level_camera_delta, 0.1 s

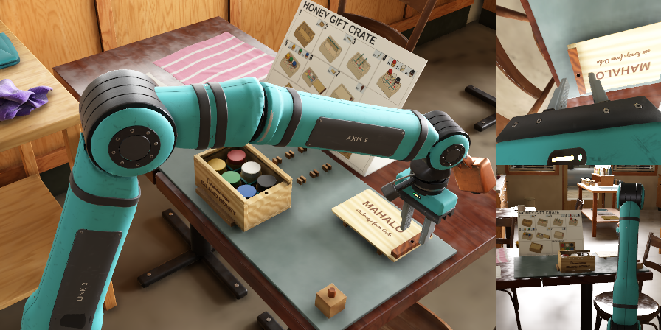R 338 860 857, 0 100 0, -60 0 80, 38. Camera 934, 0 63 78, 100 -1 0

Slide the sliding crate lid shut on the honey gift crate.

R501502500500500499500
